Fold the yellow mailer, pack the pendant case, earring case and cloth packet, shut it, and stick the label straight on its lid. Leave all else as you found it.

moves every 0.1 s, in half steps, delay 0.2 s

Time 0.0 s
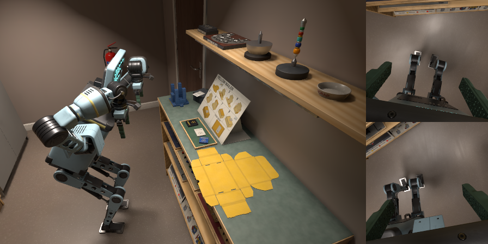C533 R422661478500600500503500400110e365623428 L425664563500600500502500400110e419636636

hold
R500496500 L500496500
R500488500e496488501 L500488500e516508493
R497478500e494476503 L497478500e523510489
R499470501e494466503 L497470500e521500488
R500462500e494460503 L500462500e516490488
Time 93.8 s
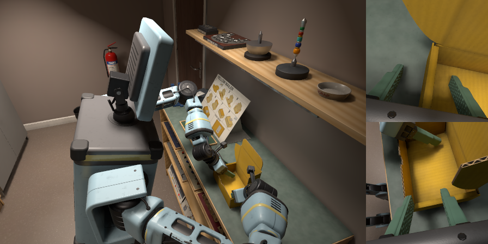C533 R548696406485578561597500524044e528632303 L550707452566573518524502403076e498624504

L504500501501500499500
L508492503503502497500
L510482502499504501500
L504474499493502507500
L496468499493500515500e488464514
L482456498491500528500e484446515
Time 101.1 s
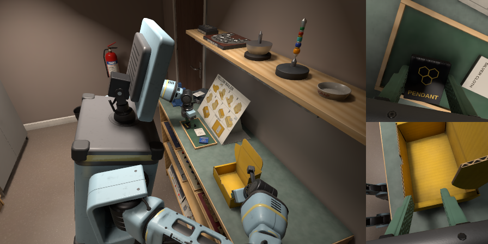C533 R548696406485578561597500524044e528632303 L504708555508600504545500411057e427627551

L503502500499500501490
hold
L501502501500500500500
hold
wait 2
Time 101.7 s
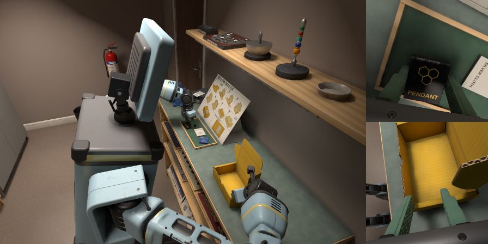C533 R548696406485578561597500524044e528632303 L504708555508600504545500411057e427627551

hold
L503468500
L503434497
L509408483
L516404462500502500500
L531426426500506500500
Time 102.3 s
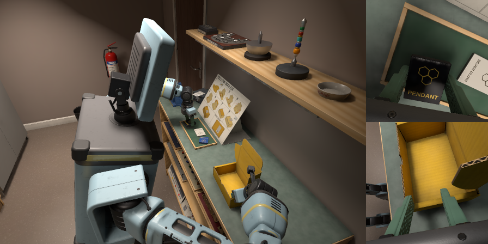C533 R548696406485578561597500524044e528632303 L504701555508600504545500411057e425626551

L543458392500510503500e551472495
L549484372500510503500e574466490
L552496364500510500500e585470485
L551502362499512499500e592474478
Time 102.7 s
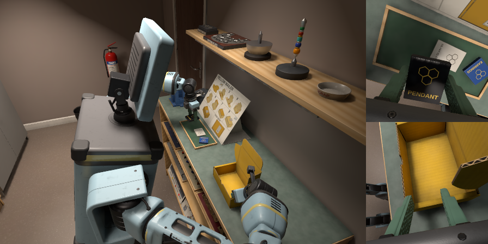C533 R548696406485578561597500524044e528632303 L510684536508600504541501409057e434620550

L549502364497512500500e598476469
L551500365497510500500e604478458
L552500364499510499500e607480447
L551500362499512499500e607482436
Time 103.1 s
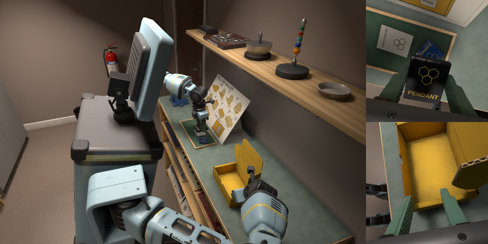C533 R548696406485578561597500524044e528632303 L521684506508600503533501406057e456614543

L549502364499512501500e605488427
L549502367500510500500e599494418
L549500369499508499500e591498413
L545502374e581500408
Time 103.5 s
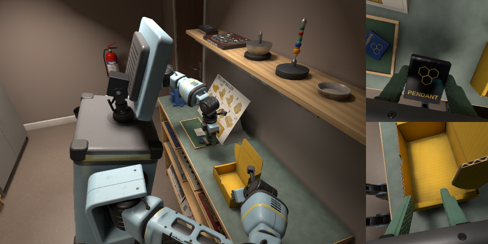C533 R548696406485578561597500524044e528632303 L530684479508600503526500403057e474611532

L543504378e571504404
L542504385e561506402
L537506392e550512408
L530522413e540520420
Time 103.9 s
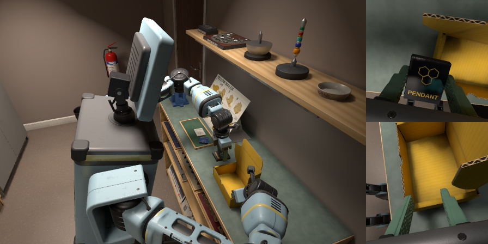C533 R548696406485578561597500524044e528632303 L540685451508600502523500403057e492612511

L524536435e528524437
L515558463e519536459
L509572486e510542482
L504576499e507542490
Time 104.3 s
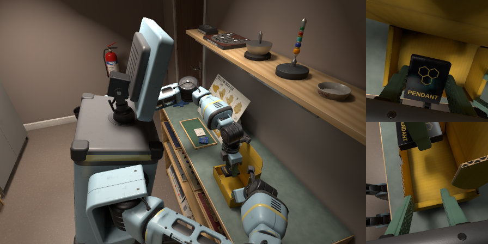C533 R548696406485578561597500524044e528632303 L546691429508600502523500403057e503618491

L501568501500502500500e506536492
L501550501
L501534501
L501516501
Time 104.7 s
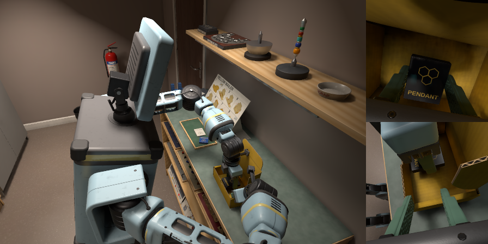C533 R548696406485578561597500524044e528632303 L547705428508600502522500403057e504624489

hold
hold
L501502501500500500513
hold
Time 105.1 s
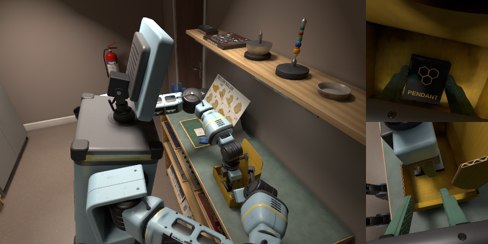C533 R548696406485578561597500524044e528632303 L547709429508600502522500402057e504627489

hold
L501500499
L501496499
L503472500
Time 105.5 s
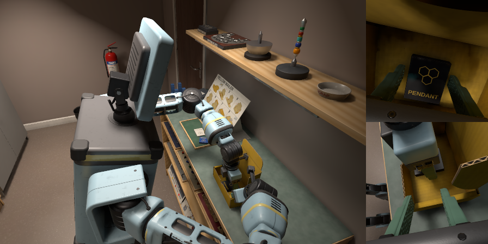C533 R548696406485578561597500524044e528632303 L547709429508600502522500402070e504627489

L503446500
L503426500
L503420503e493452510
L500430514e490454515
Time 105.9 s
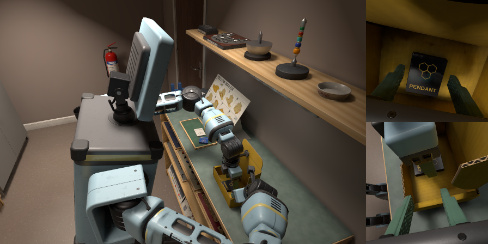C533 R548696406485578561597500524044e528632303 L547703428509600502522500402070e504624490

L492446527
L488466545
L482486562
L474494586
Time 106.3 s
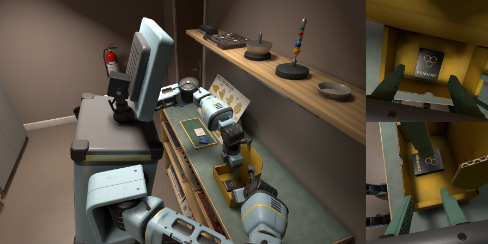C533 R548696406485578561597500524044e528632303 L546687431509600502522500402070e501614494

L468496608500498500500e449488591
L464498621500492500500e436488595
L464500624500482503500e430494592
L468506617500464503500e433500578
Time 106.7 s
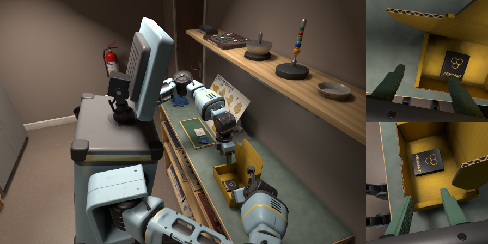C533 R548696406485578561597500524044e528632303 L539685453509600502523500403070e489611516

L474510608501448501500e439504564
L478506599501440501500e444502551
L478510593501438501500e448502541
L481508590501438501500
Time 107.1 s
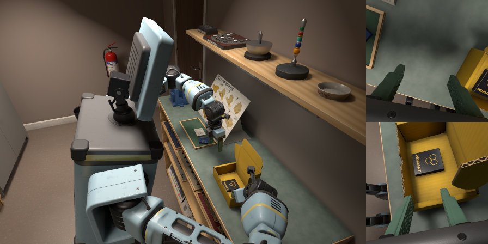C533 R548696406485578561597500524044e528632303 L532686478508600504552500414070e475612531

L481510590500438500500
L480512589500438500500
L481508587501440501500
L484506576501448501500e460502522
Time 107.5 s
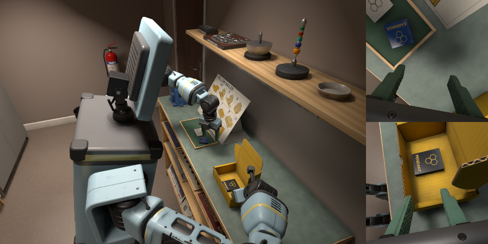C533 R548696406485578561597500524044e528632303 L528687496505600507582500443070e466613538

L488506559500460500500
L494504531500478500500
L500502511
hold
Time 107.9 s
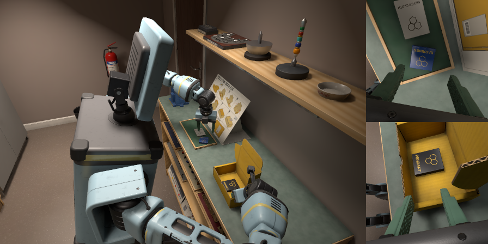C533 R548696406485578561597500524044e528632303 L524689513502600508598500481070e456615543

L503502500501500501500
hold
L501504499
L499522501
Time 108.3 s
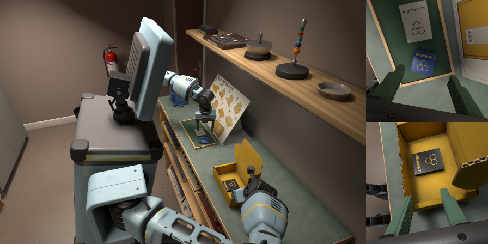C533 R548696406485578561597500524044e528632303 L524689514501600509598500483070e457615543

L497542503500502500500
L497554503
L499556501
L500552500
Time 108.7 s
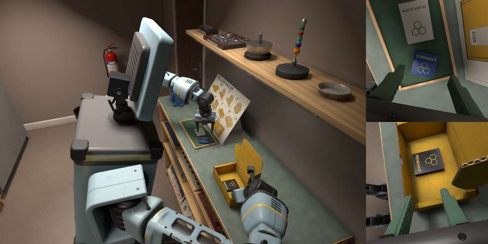C533 R548696406485578561597500524044e528632303 L523693514501600509598500482070e457617543

L500546500e510512496
L501536501
L503526500
L501516499
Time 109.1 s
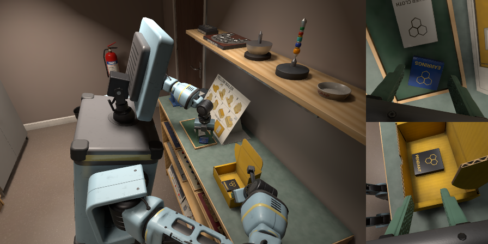C533 R548696406485578561597500524044e528632303 L523705514501600509598500482070e459621543

hold
L501502501
hold
hold
hold
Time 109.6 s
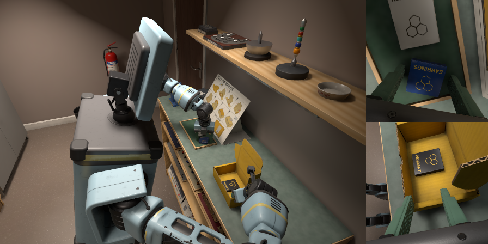C533 R548696406485578561597500524044e528632303 L523708514502600508598500482070e460622543

L501500501500500500460
L503500500500500500460
L503502500500500500460
L503502500500500500490
L501502501500500500490
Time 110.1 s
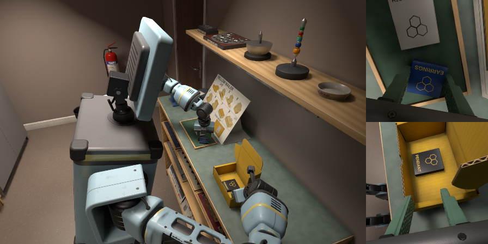C533 R548696406485578561597500524044e528632303 L523708514502600508598500482051e460622543

L501502501500500500490
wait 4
L503468500
L503434497500502500500
L506408483500510500500
L511404465500524503500e502454493
L520426437500542503500e526458481
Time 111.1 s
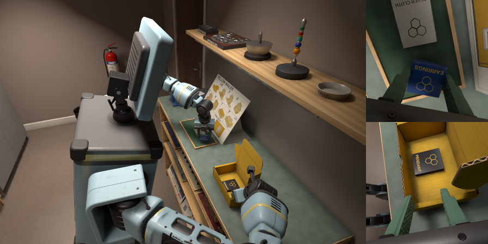C533 R548696406485578561597500524044e528632303 L523698514502600509598499480051e457618543

L527460413500558500500e547476471
L530484402500566500500e556486466
L526496400499568501500e559490460
L527500401497568500500
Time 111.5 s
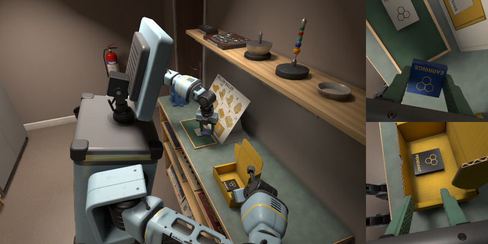C533 R548696406485578561597500524044e528632303 L527685498505600508585500447051e466612538

L529502400499566499500
L530502393500564500500
L532502386500560500500e569498433
L536504382500542500500e571498421
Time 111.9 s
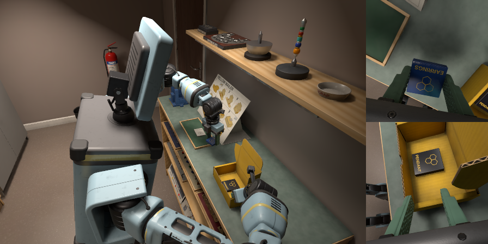C533 R548696406485578561597500524044e528632303 L532684479507600505553500415051e476611530

L539502379499520499500e570504411
L540502381499508499500e563506404
L539508388e554510403
L534512406e543514415
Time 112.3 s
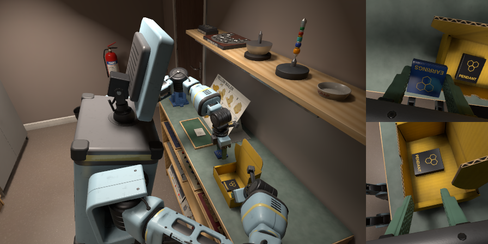C533 R548696406485578561597500524044e528632303 L540685449508600502523500403051e495612507

L525524428e531520434
L516544456e521528455
L509562478e513536473
L504570493e509538486
